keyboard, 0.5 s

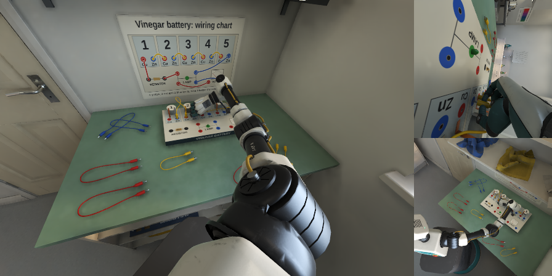R -63 495 646, -69 62 39, -49 0 -87, 1, tips 17 35 106, 18 57 108, 7 45 63, -10 43 56, -22 42 51. Base. Head -50 45. Camera 1403, 4 74 67, 100 -5 0

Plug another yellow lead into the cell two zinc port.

> d1 f14 s1 x1 thumb 0 4 -3 index 1 -3 -3
